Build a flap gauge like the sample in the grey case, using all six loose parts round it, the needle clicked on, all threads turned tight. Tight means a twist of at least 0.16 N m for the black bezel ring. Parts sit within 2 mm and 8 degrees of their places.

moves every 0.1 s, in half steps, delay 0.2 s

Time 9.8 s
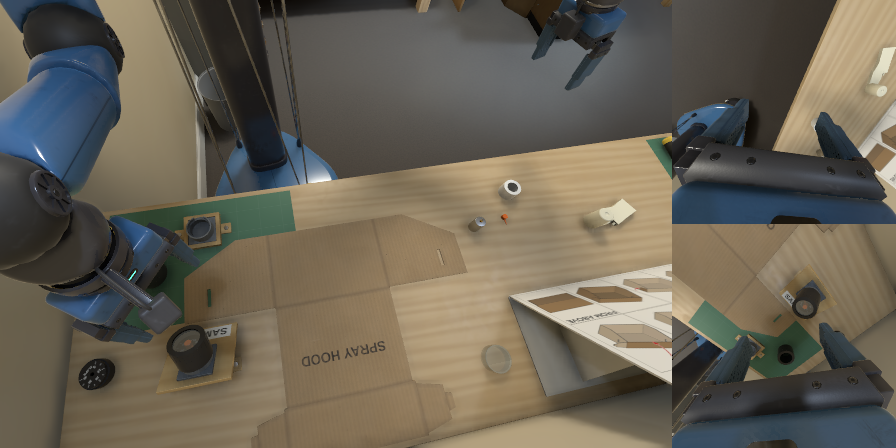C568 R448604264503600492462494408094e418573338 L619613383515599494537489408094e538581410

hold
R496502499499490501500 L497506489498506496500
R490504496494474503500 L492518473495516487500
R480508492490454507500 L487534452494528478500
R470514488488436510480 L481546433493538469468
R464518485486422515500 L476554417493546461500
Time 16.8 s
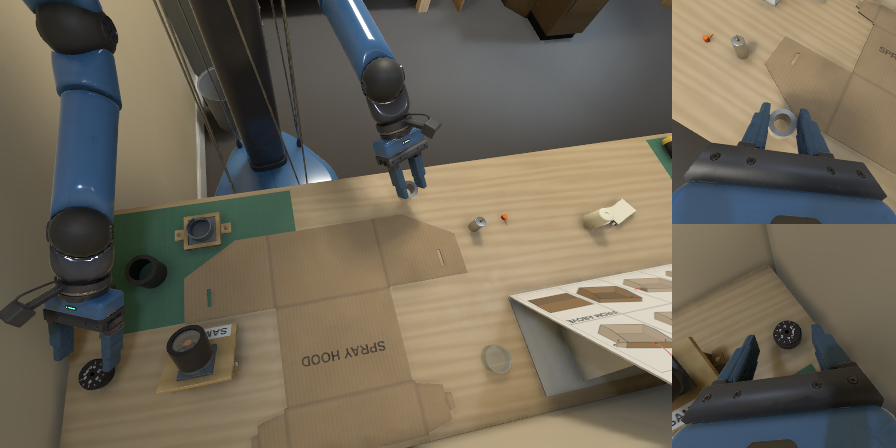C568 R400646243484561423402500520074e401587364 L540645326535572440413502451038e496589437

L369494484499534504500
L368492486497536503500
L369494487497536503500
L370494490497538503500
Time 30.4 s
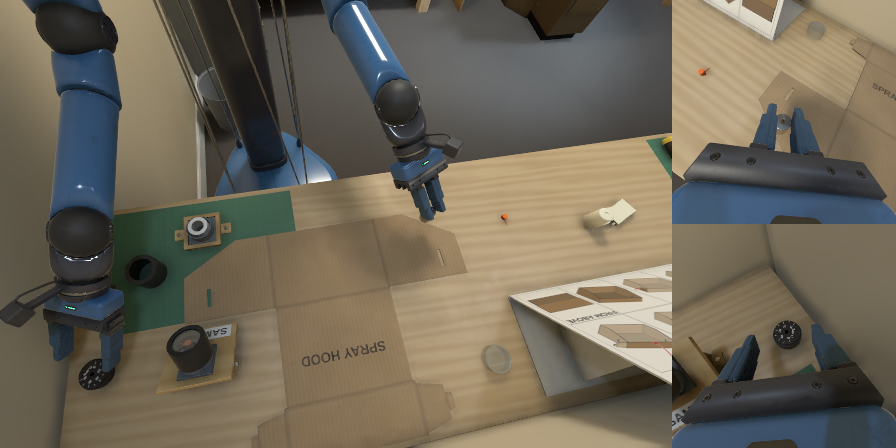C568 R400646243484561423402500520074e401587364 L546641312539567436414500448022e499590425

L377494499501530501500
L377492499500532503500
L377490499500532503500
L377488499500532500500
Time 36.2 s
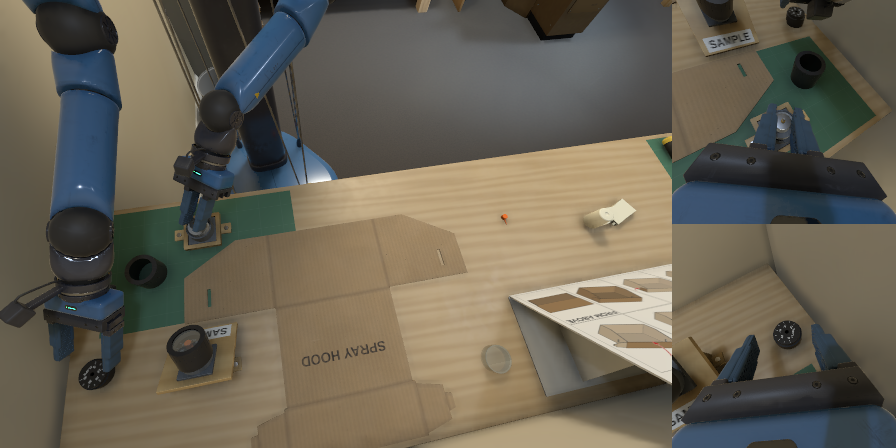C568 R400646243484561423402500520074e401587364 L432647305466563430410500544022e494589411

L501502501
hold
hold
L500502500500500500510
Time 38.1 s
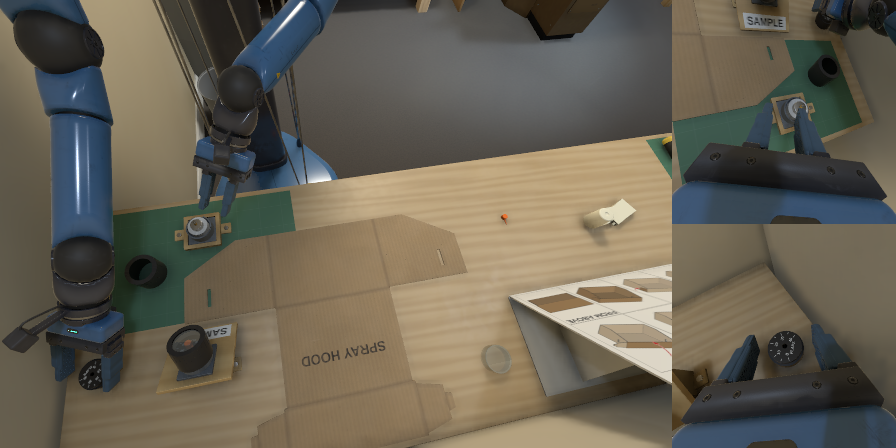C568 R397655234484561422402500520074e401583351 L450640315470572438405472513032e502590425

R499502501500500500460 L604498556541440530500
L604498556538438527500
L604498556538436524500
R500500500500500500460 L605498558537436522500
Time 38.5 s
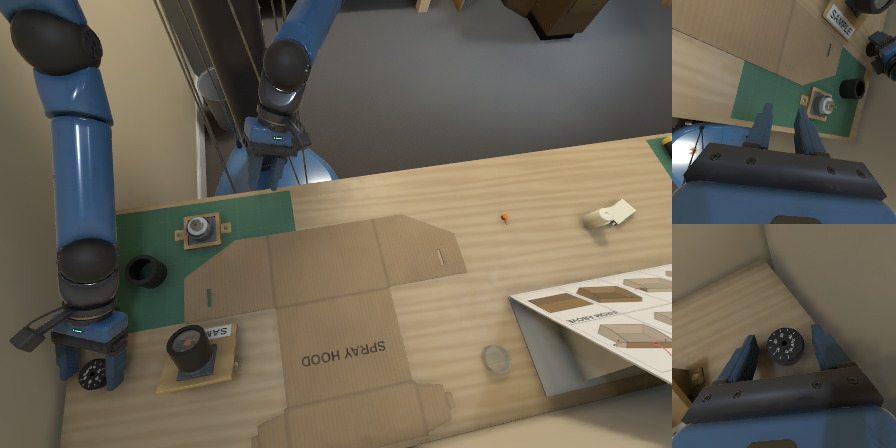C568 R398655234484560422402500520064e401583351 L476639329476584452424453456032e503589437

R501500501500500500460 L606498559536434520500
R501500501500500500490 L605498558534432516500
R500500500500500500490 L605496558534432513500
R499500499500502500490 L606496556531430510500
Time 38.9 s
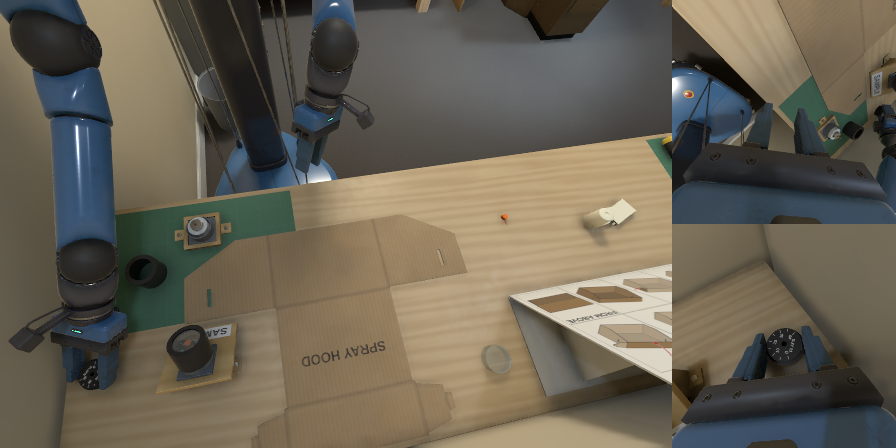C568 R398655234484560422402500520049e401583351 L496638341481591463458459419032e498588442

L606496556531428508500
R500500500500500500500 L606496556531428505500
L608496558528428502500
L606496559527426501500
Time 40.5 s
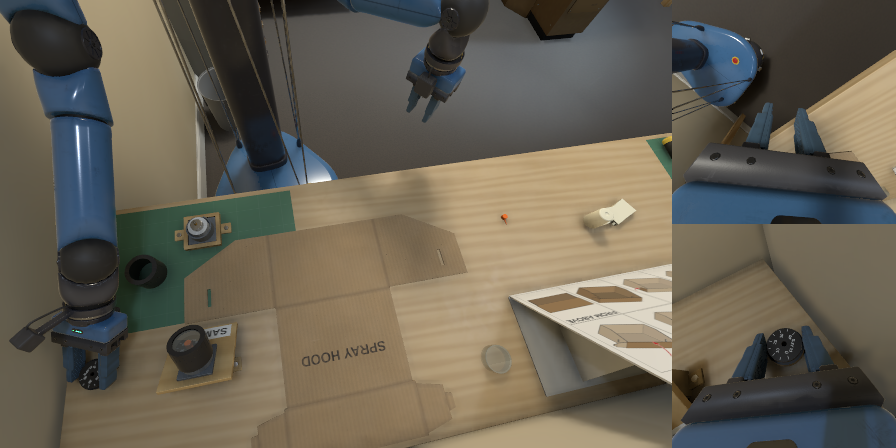C568 R398653235484560422402500520049e401583352 L552635372500600501577500437032e495590427

R527442547500512500500 L501500501
R542454570500516500500 L501500501
R552470588500518500500
R554480595501518501500
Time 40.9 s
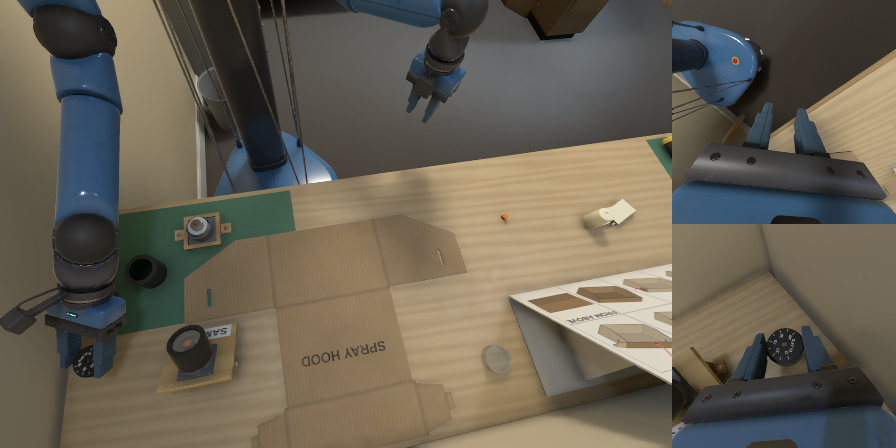C568 R405642247477561424404500529049e402587366 L552635372500600501577500437032e495590426

R554484595501518501500
R557486595500518500500
R555486593500518500500
R555484596500518500500
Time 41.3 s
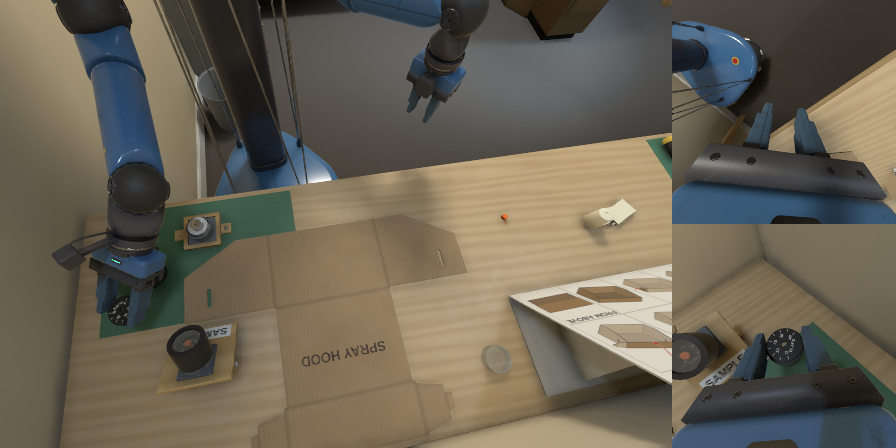C568 R416639266468561428408500540049e402590380 L552635372500600501577500437032e495590426

R555484596500518500500
R557484595500518500500
R555486593499518501500
R549488582499518501500
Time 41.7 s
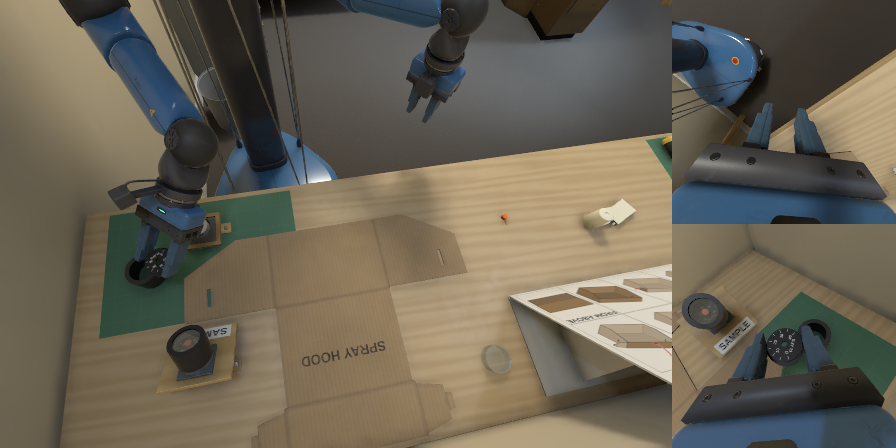C568 R428635287459561432415500552049e399590386 L552635372500600501577500437032e495590426

R540488568500514500500
R530490550500510500500
R521494533
R512498517500504500500
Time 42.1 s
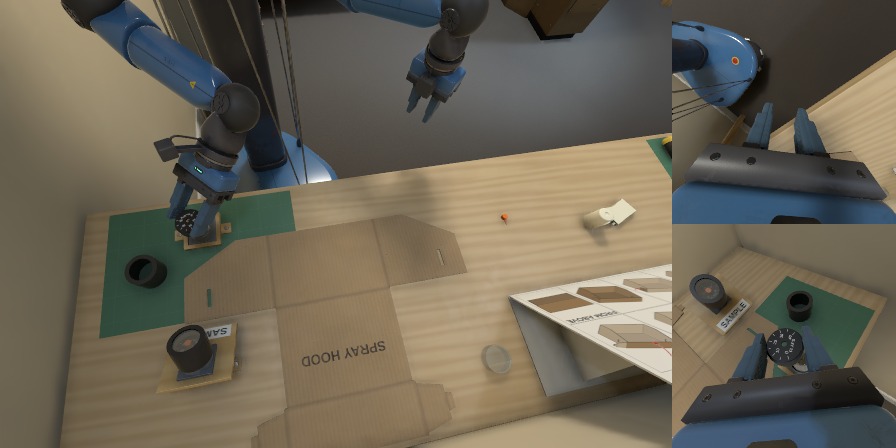C568 R436633302452560437420500560049e400590386 L552635372500600501577500437032e495590426

R504500504500502500500
hold
hold
B500501499
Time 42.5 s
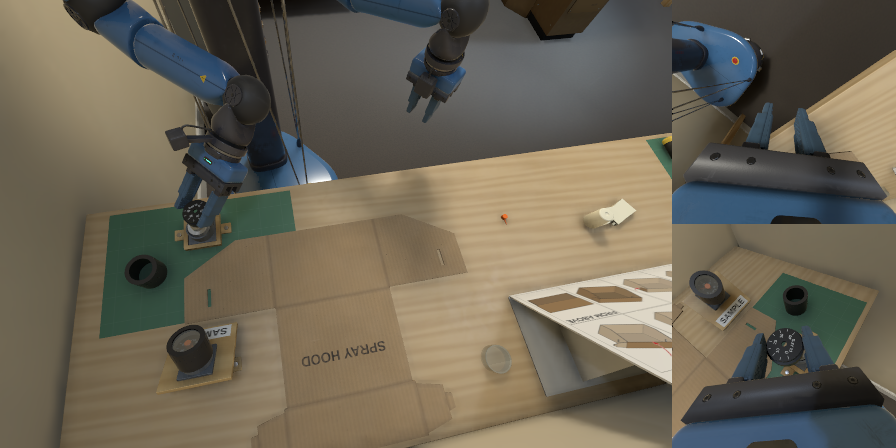C568 R438633305451560437421500562049e400590386 L552635372500600501577500437032e495590426

B502506492
B504515479
B508526465
B511536452
B514543442
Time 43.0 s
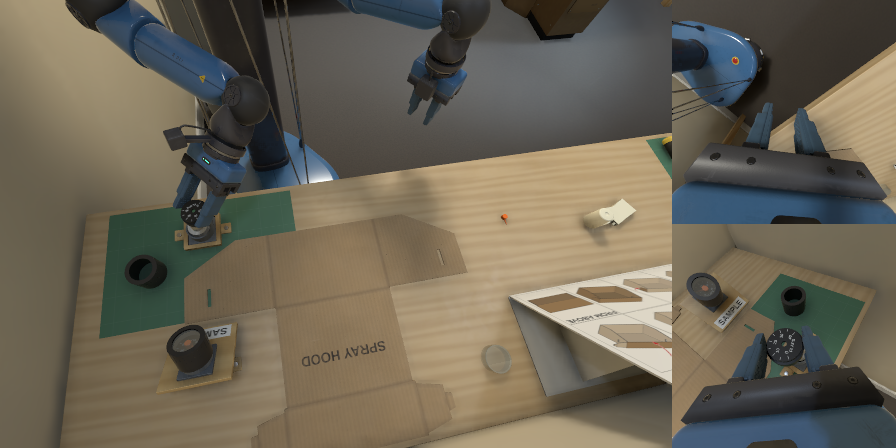C568 R436633305448561439424500565049e405590389 L553635368501600501574500433032e502590424

B516548434
B517551430
B517551429
B517550431
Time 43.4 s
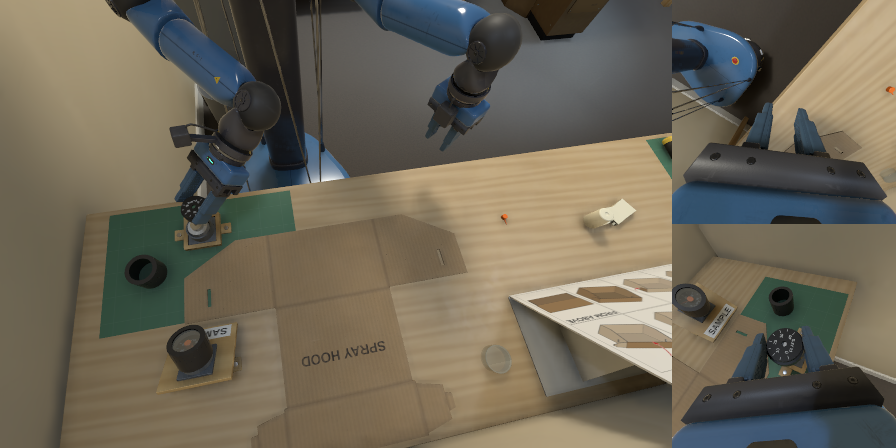C568 R437632308438560450437500578049e421590396 L563635348500600500561500421032e522590411

B515545437
B512539446
B509531457
B506521471
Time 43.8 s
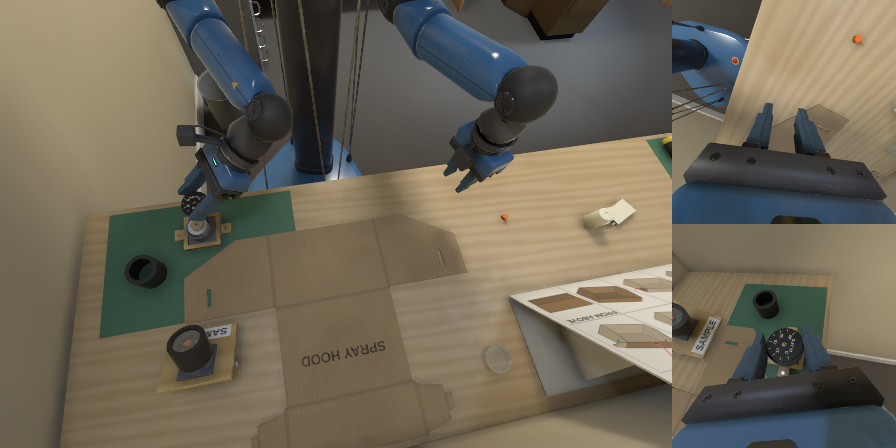C568 R436632310429560464454500589049e437590400 L568636324500600501544500410032e540590396

B503510486
hold
hold
hold
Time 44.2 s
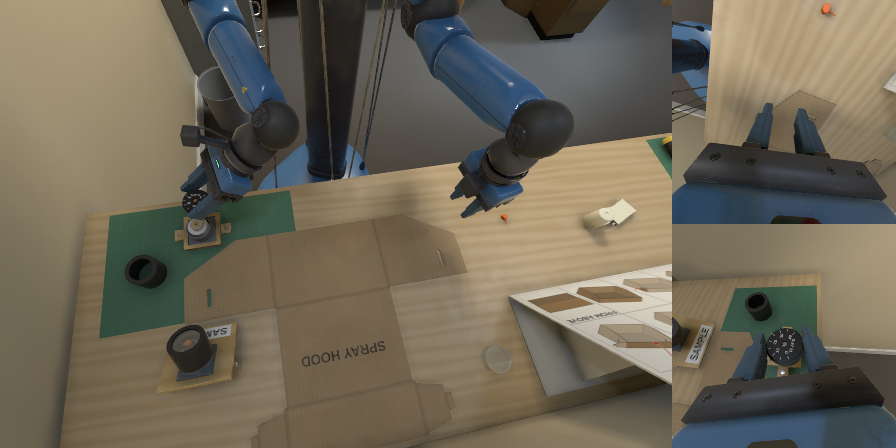C568 R436633311426560469461500592049e442590401 L568636315500600501537501407032e544590390

hold
hold
hold
hold
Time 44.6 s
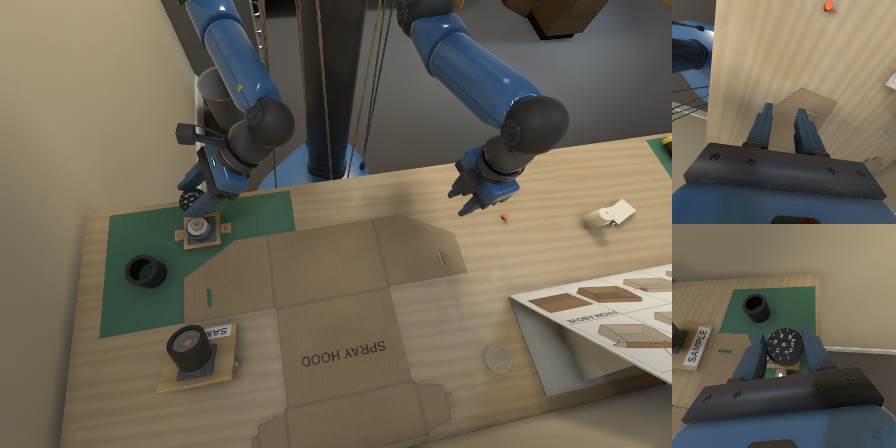C568 R435633312427560469461500592049e442590401 L568635316501600500537500407032e544590391

hold
hold
R510504504500496500500 L516506501500494500500
R526508508500492500500 L538516500500488500500
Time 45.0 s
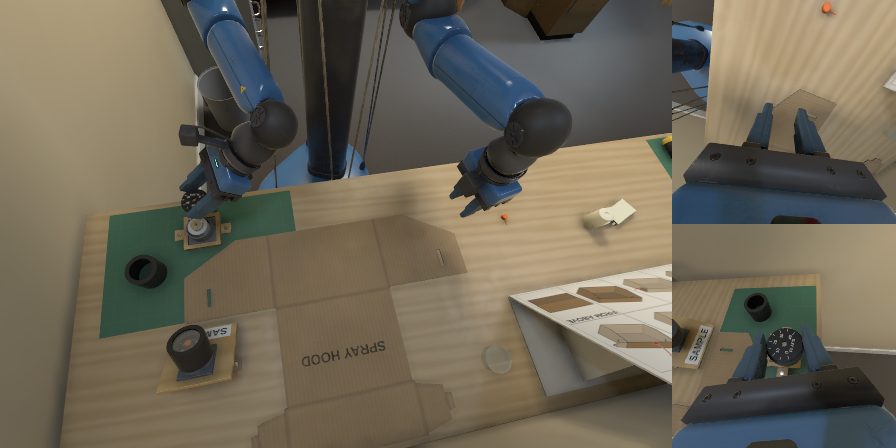C568 R435633312427560469461500592049e442590401 L568635316500600500537500407032e544590391

R539512512500488500500 L559526501500482500500
R547514514500484500500 L575532502500476500500
R540516513500484500500 L589536502500472500500
R529516510500488500500 L595538501499470499500
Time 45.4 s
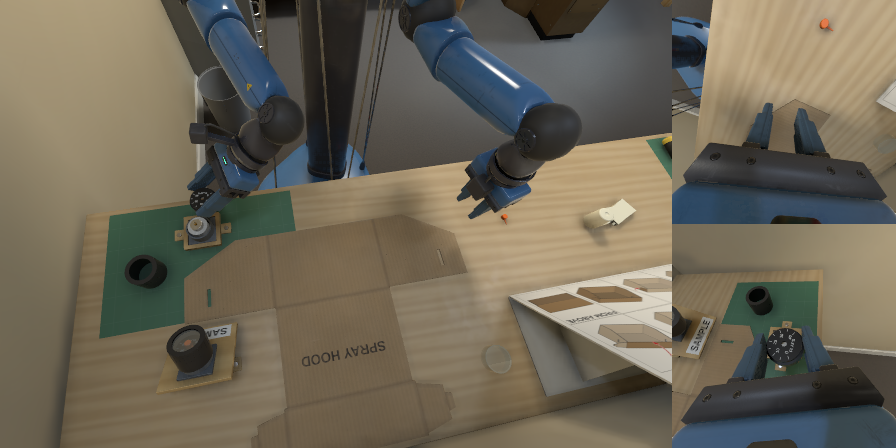C568 R441635314429560464454500589049e441590403 L578640316500600501547500412032e545590387

R514514505 L584538502499472499500
R504512501 L568536501500476500500
L544532500500484500500
L521526501500490497500
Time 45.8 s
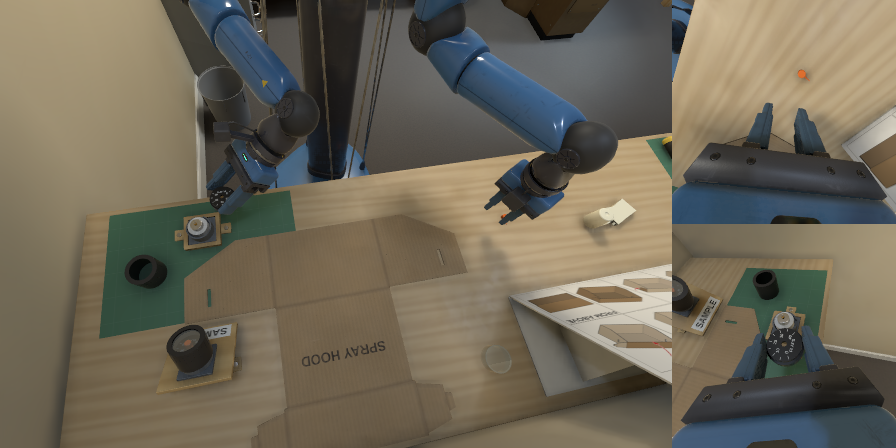C568 R447638315431560459448500586049e440590403 L596648316499600500564501424032e550590379

R500500500 L507516501
hold
hold
hold
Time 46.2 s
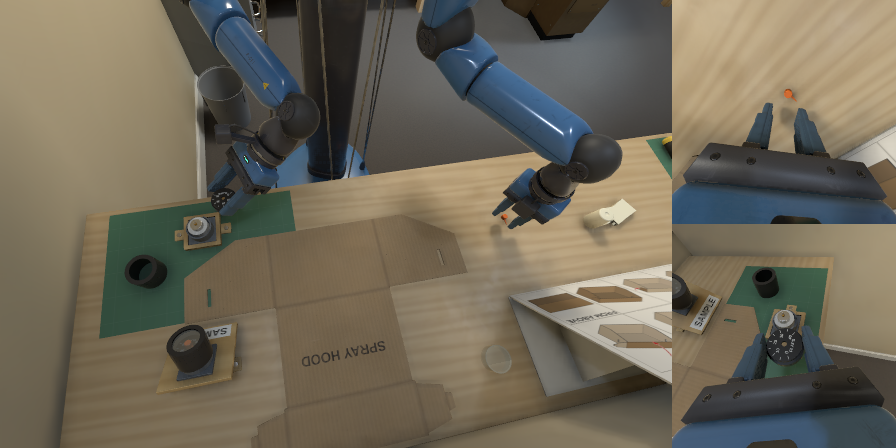C568 R447639315432560459448500586049e440590403 L601653316500600500569500428032e551590378

hold
hold
R488500492
R474500484499500499500
R461500477
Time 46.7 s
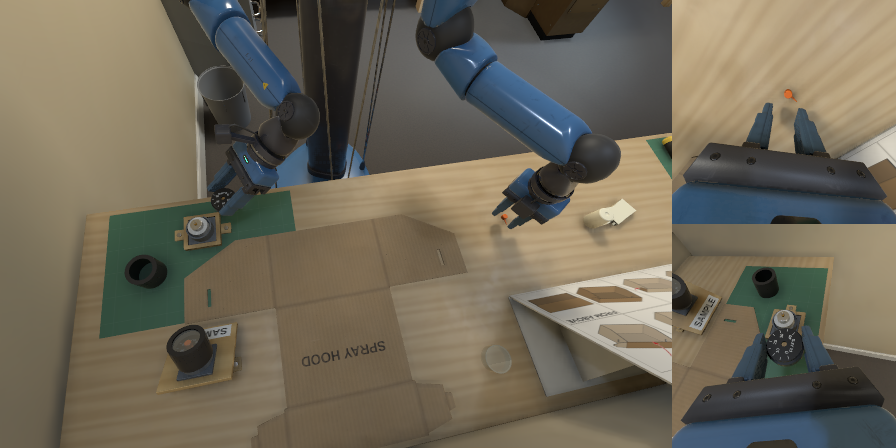C568 R446639315432560459448500586049e440590403 L601653316500600500569500428032e551590378

R454500473
R452502472
R455504472
R467504480
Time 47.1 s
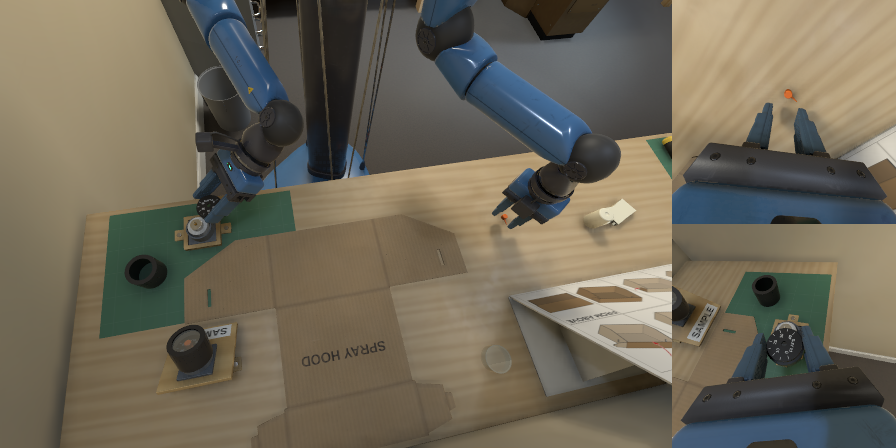C568 R438639310432561459448501586049e440590403 L601653317500600500569500428032e551590378

R478504488
R489512495
R497520497
R500522500
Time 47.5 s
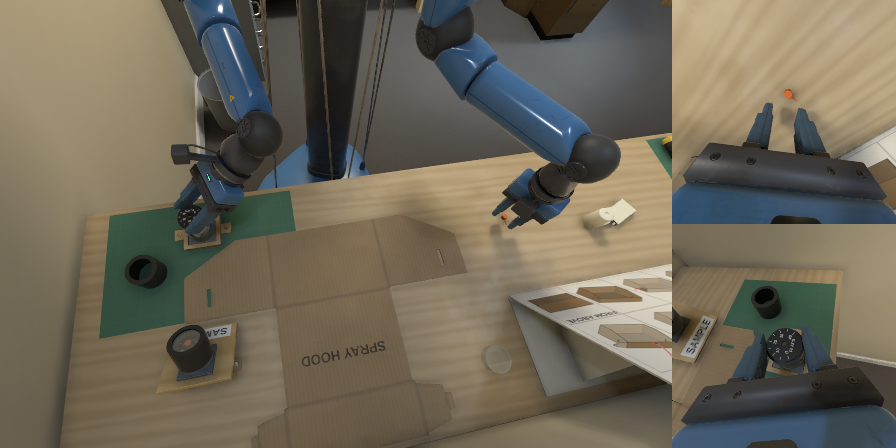C568 R431641305432560458448501586049e441590402 L601653316500600500569500428032e551590378

R500518500
R500512500
R501508501
R501504501
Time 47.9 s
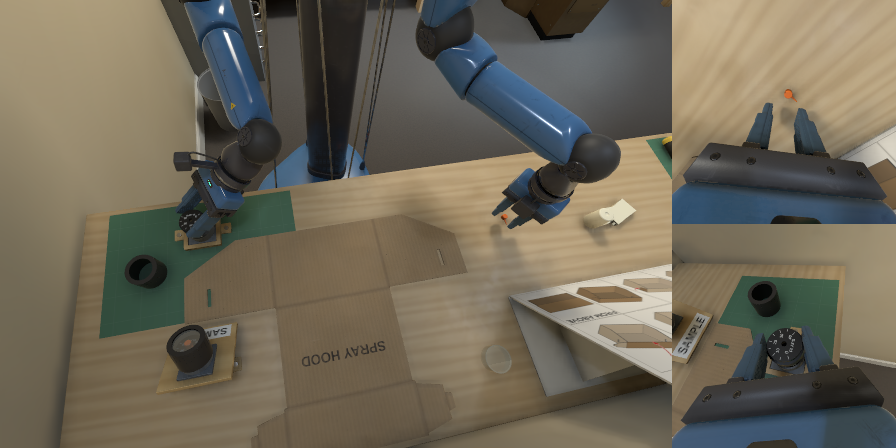C568 R431645305432560458448501586049e441590402 L601653316500600500569500428032e551590378

hold
hold
R497500500
hold
hold
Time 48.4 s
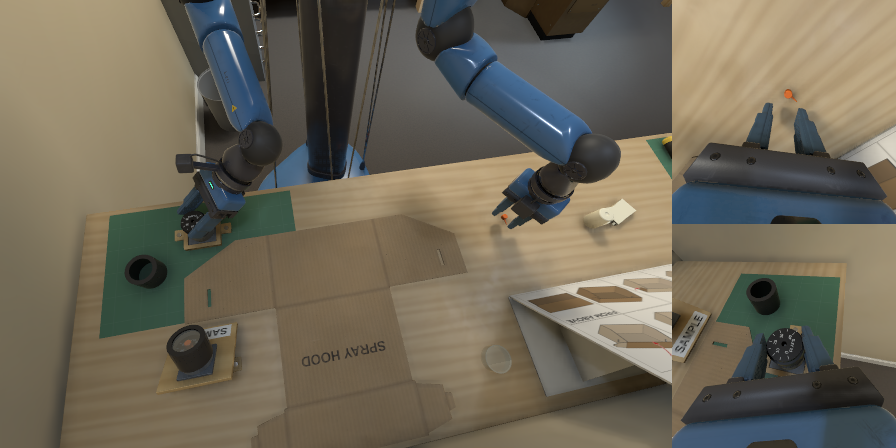C568 R431646305432560458448501586049e441590401 L601653316500600500569500428032e551590378

hold
R500500500501500499500
R501500501
R500500500503500500500
hold
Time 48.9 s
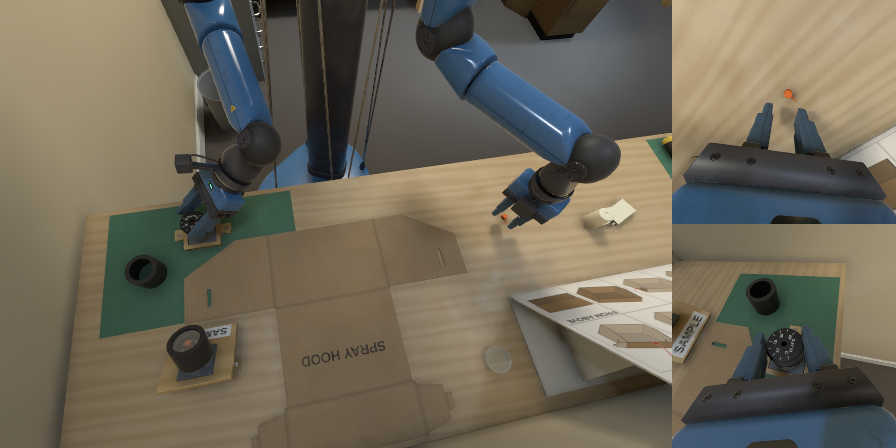C568 R431646306432561459448500586049e441590402 L601653316500600500569500428032e551590378

R500498500500500500500
hold
hold
R499502501
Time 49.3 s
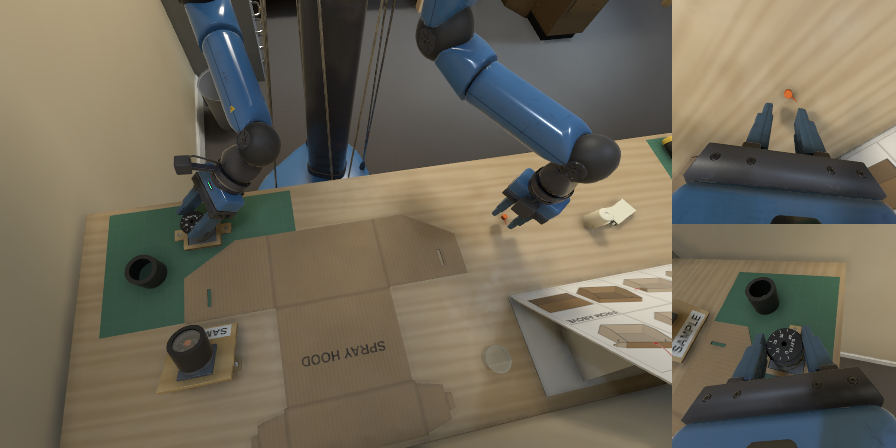C568 R431646305432561459448500586049e441590401 L601653316500600500569500428032e551590378

R500504500
R500504500
R500506500
hold
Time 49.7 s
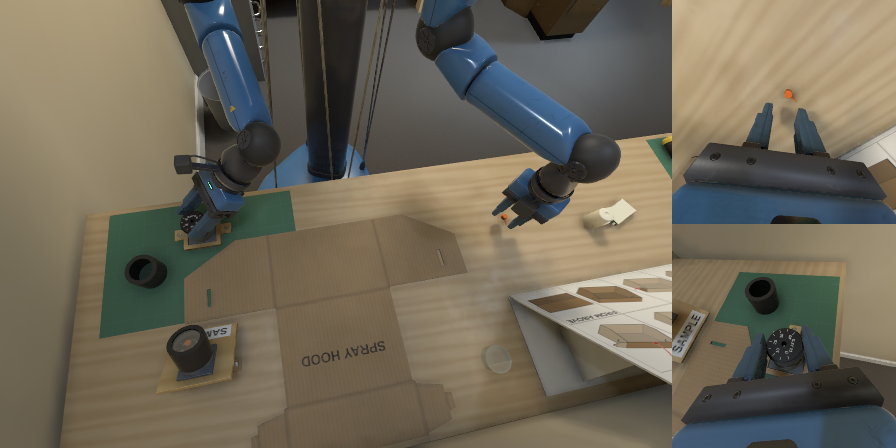C568 R431646306432561459448500586049e441590401 L601653317500600500569500428032e551590378

hold
R499502501
R499498501
R500496500500500500500
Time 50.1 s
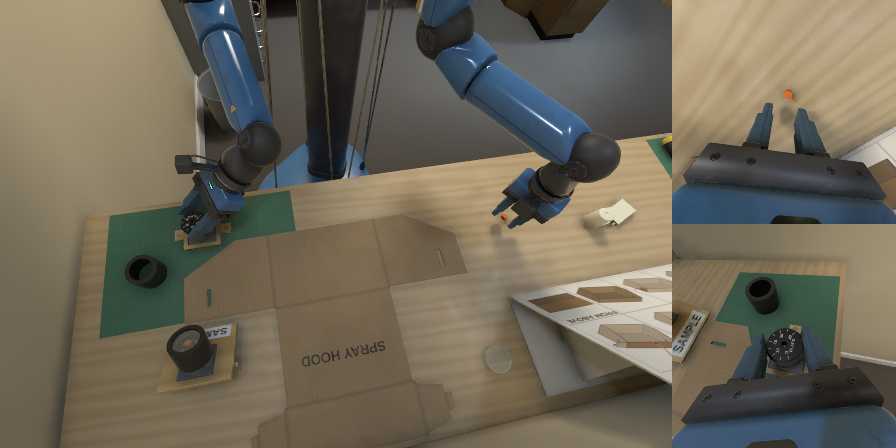C568 R431646306432561459448500586049e441590401 L601653317500600500569500428032e551590378

R500496500499500501500
hold
hold
hold
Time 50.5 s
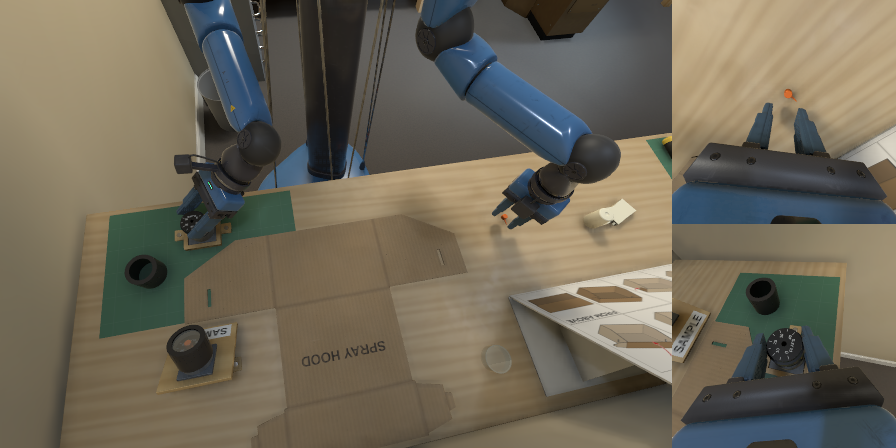C568 R431646306432561459448500586049e441590402 L601653316500600500569500428032e551590378

R500502500
R500506500
R500506500
R500506500
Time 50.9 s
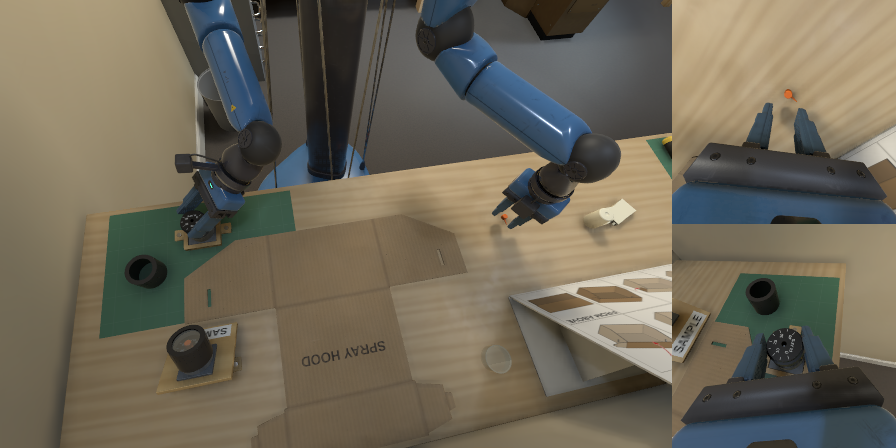C568 R431646306432560459448500586049e441590401 L601653316500600500569500428032e551590378

hold
hold
hold
R500502500
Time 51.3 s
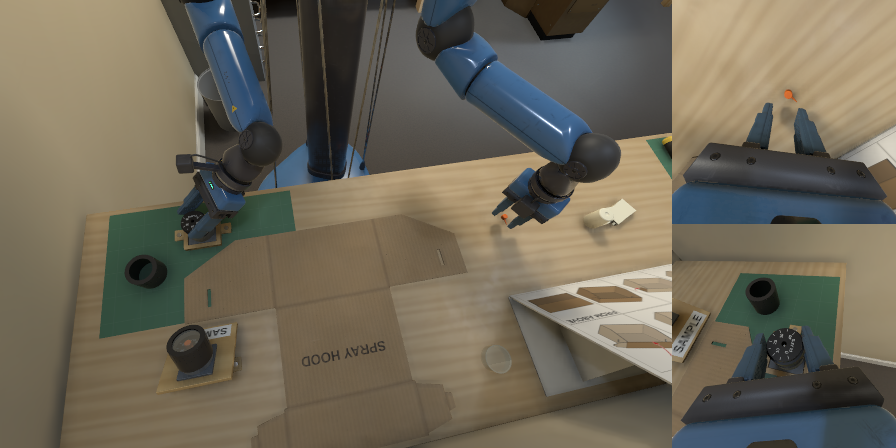C568 R431646306432560458448501586049e441590401 L601653317500600500569500428032e551590378

R500498500
R500496500
hold
R500498500
hold
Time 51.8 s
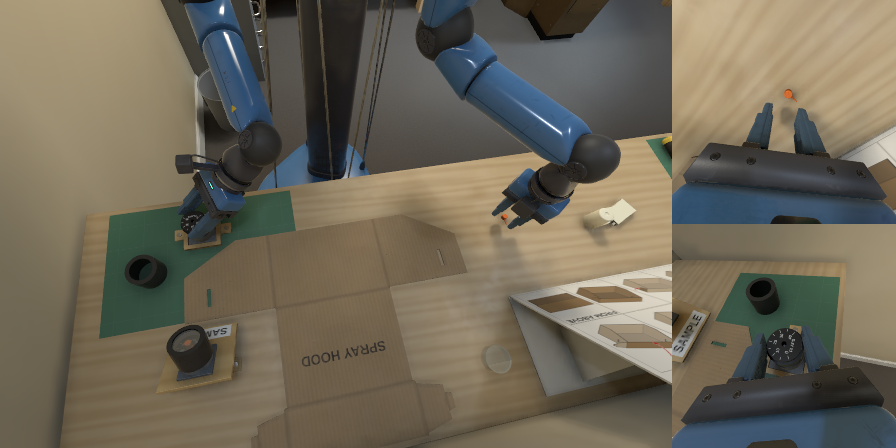C568 R431646306432561459448500586049e441590401 L601653316500600500569500428032e551590378

hold
R499500499
R499502499
hold
hold
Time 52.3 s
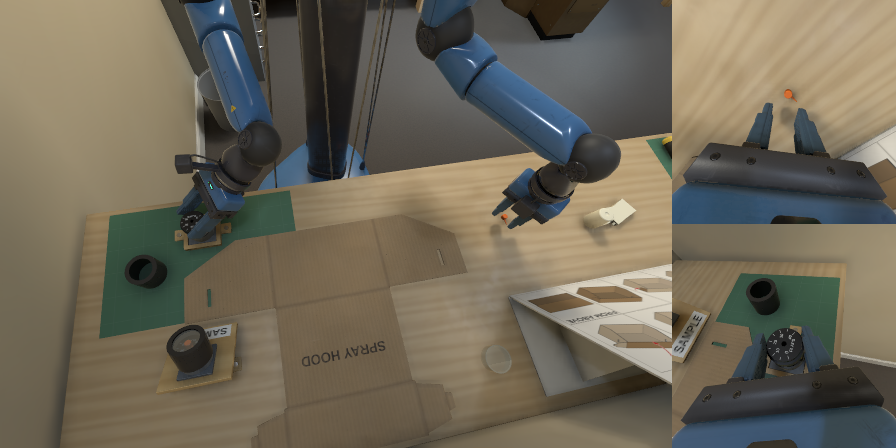C568 R431646305432561459448500586049e441590401 L601653316500600500569500428032e551590378

hold
R500500500
R500502500
R500504500
R500506500
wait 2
R499502501
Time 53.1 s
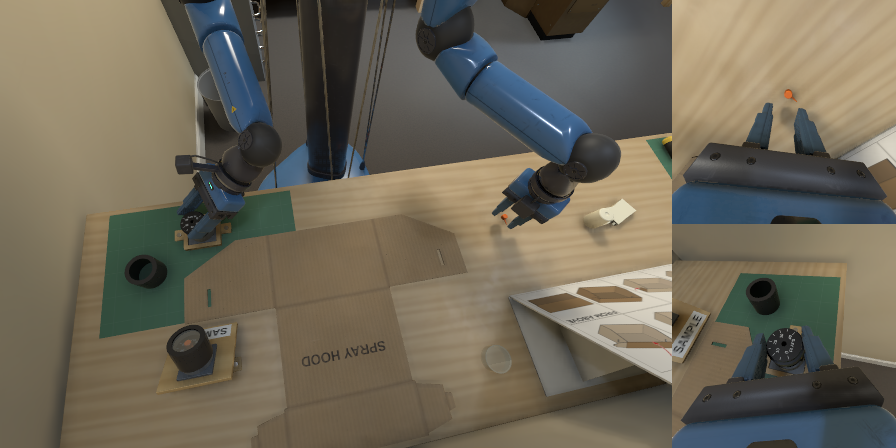C568 R431646305432560459448500586049e441590401 L601653317500600500569500428032e551590378

R499498501
hold
hold
R500498503
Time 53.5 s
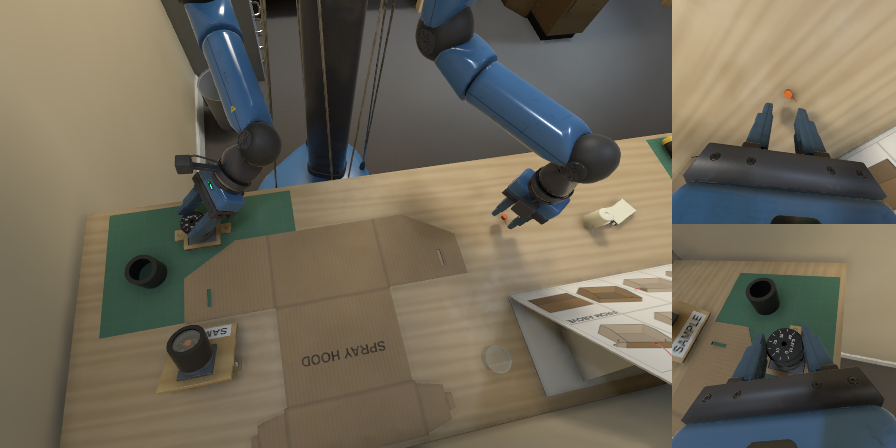C568 R431646305432561459448500586049e441590401 L601653316500600500569500428032e551590378

hold
R500498500
hold
hold
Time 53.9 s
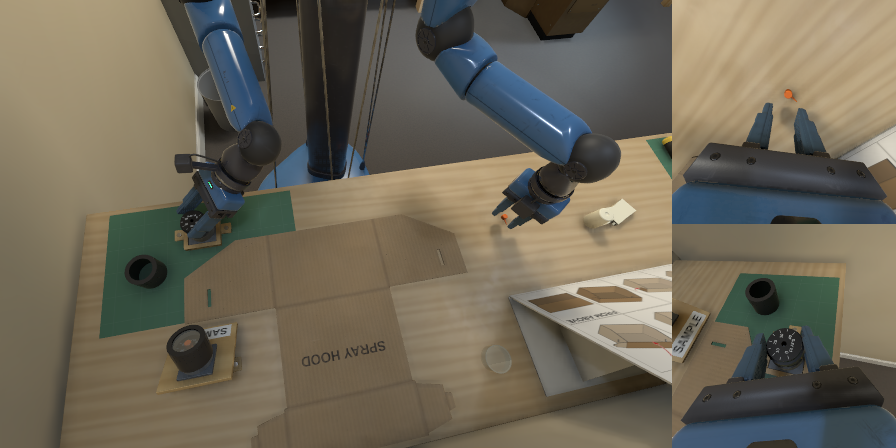C568 R431646306432560459448500586049e441590402 L601653316500600500569500428032e551590378

hold
R500502500
R500504500
R500506500
hold
R500506500
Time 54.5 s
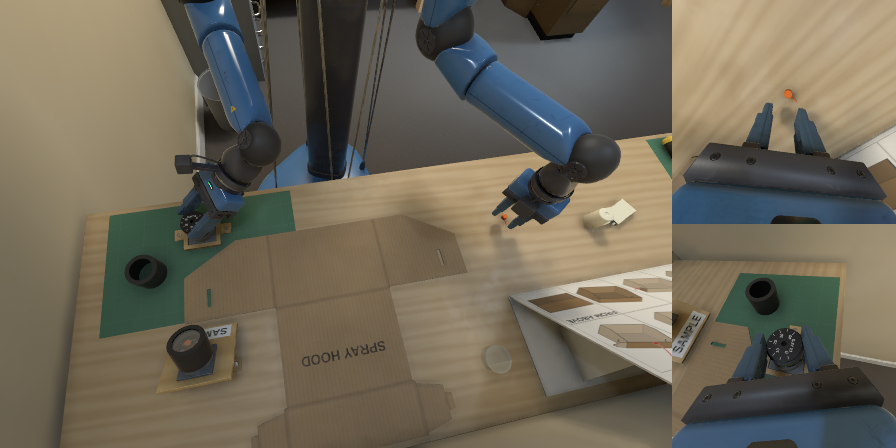C568 R431646305432560459448500586049e441590401 L601653317500600500569500428032e551590378

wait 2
R499502501
R500498500
hold
R503496500
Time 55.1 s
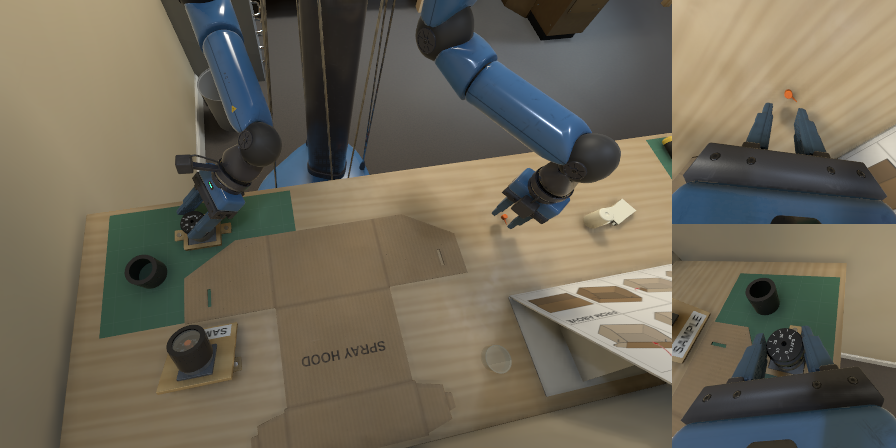C568 R431646306432560458448500586049e441590401 L601653317500600500569500428032e551590378

hold
hold
hold
R500502500
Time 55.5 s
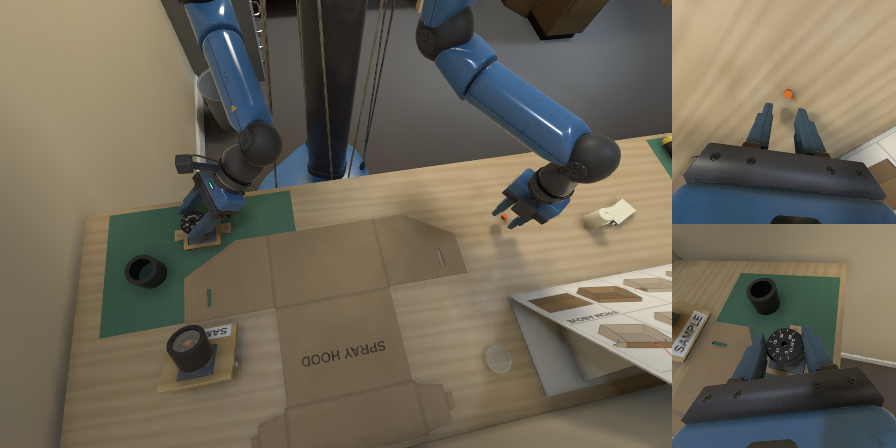C568 R431645305432561459448500586049e441590401 L601653316500600500569500428032e551590378

R499502499
hold
hold
hold
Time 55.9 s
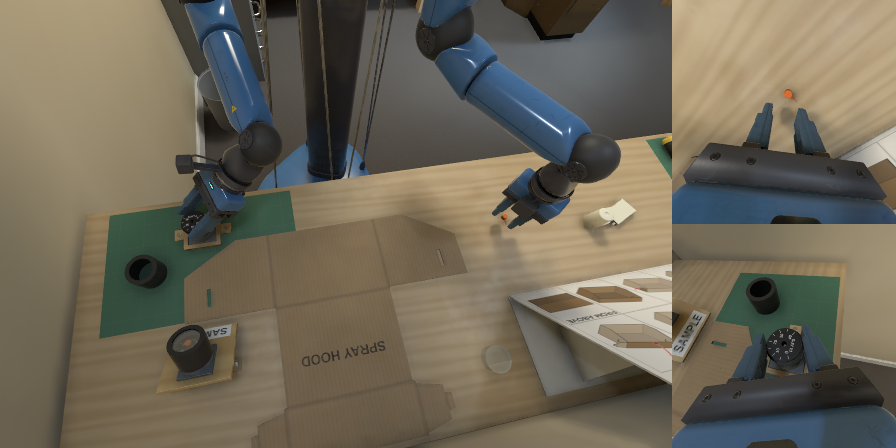C568 R431646305432560459448500586049e441590401 L601653316500600500569500428032e551590378

R500502503
hold
R500504500
R500504500
R500502500
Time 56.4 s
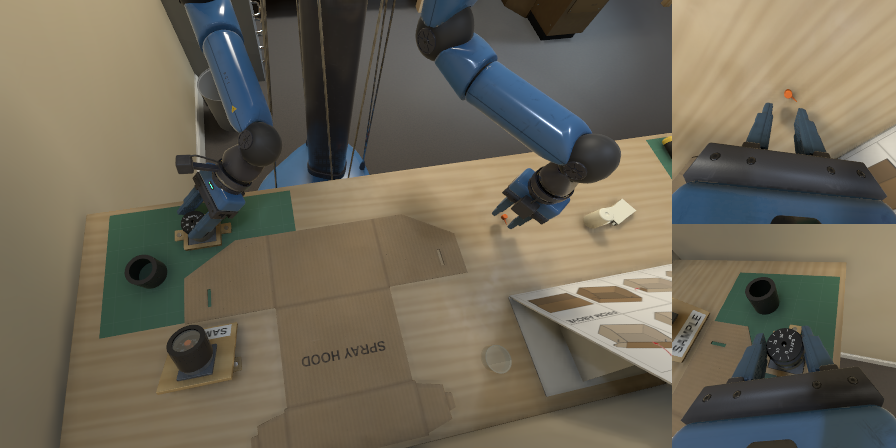C568 R431646306432560459448500586049e441590401 L601653317500600500569500428032e551590378

hold
R500500500
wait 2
R500502500
R499506499
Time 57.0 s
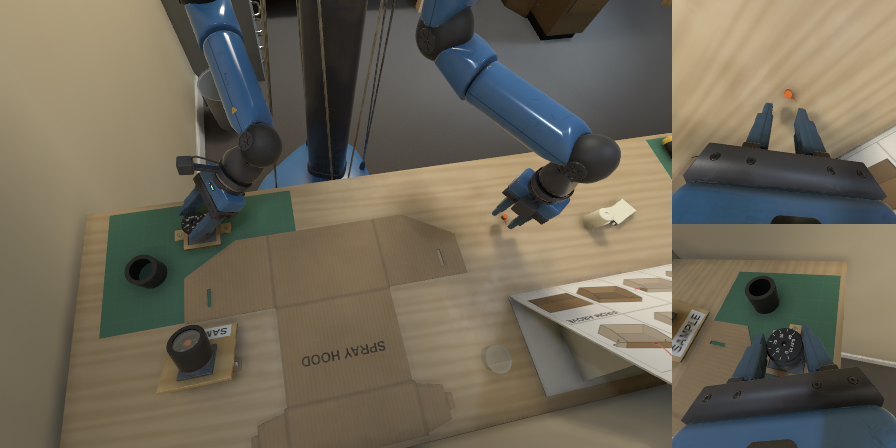C568 R431647306432560459448500586049e441590401 L601653316500600500569500428032e551590378

hold
hold
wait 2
R500500503501500499500
hold
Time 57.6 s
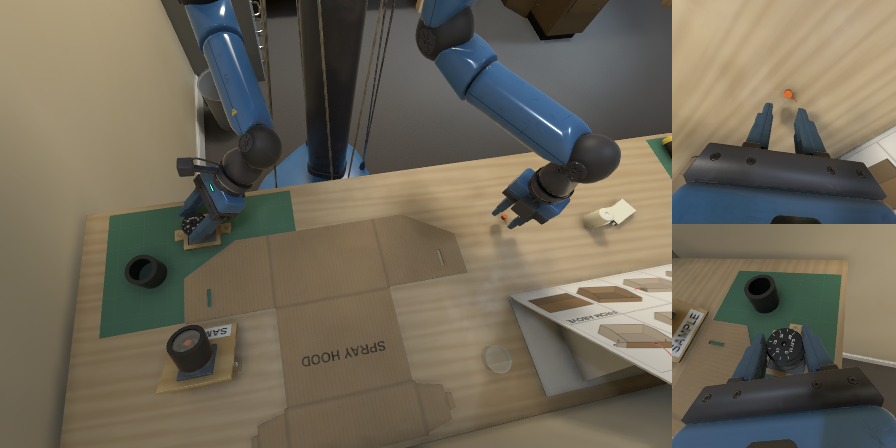C568 R431648305432561459448500586049e441590401 L601653316500600500569500428032e551590378

R500498500
hold
hold
R500502500
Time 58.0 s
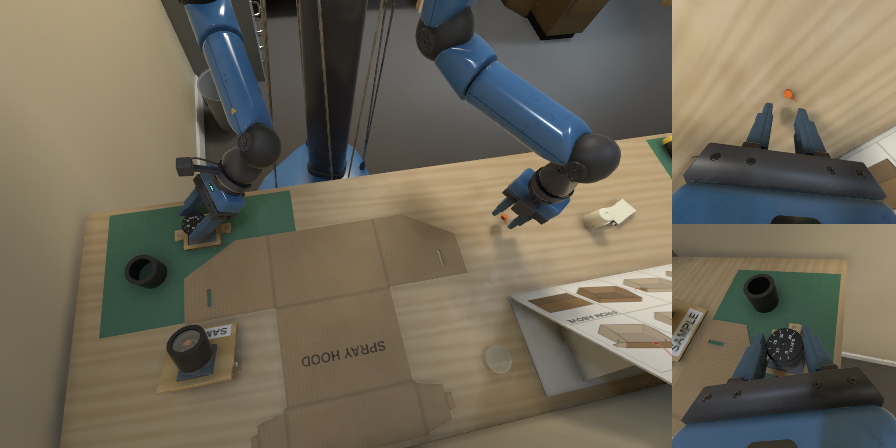C568 R431647305432561459448500586049e441590401 L601653316500600500569500428032e551590378

R500504500
R500504500
R501506501
hold
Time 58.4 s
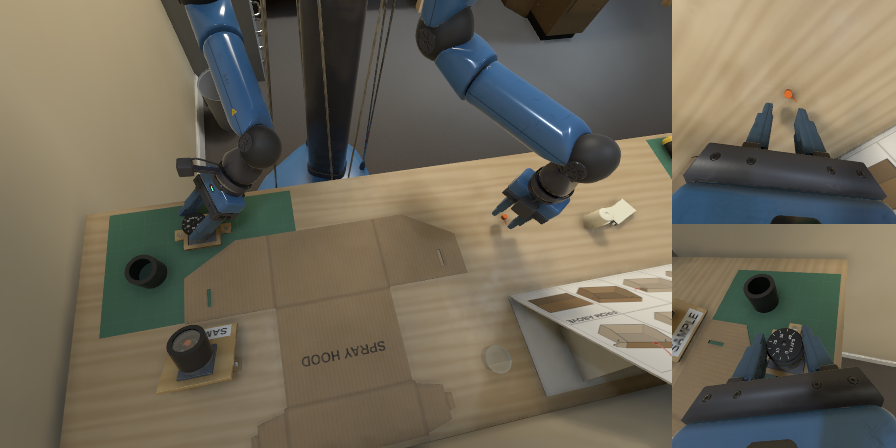C568 R431648305432561459448500586049e441590401 L601653317500600500569500428032e551590378

hold
hold
hold
R499502501
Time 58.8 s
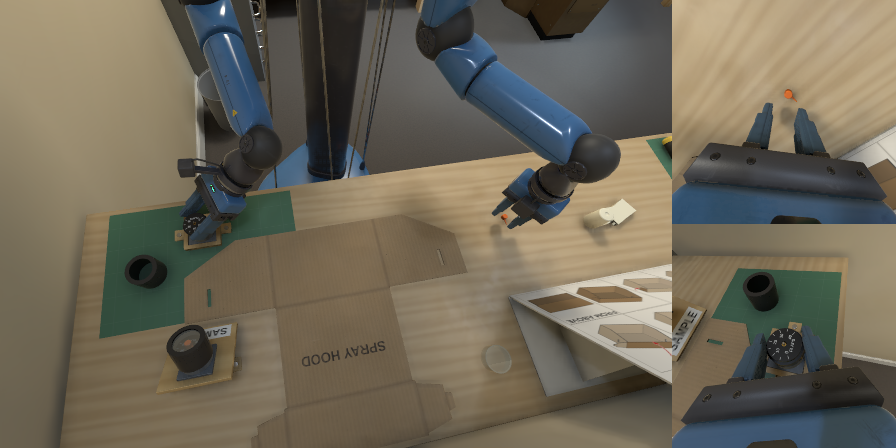C568 R431649305432561459448500586049e441590401 L601653316500600500569500428032e551590378

R499506501
R500506500
hold
hold
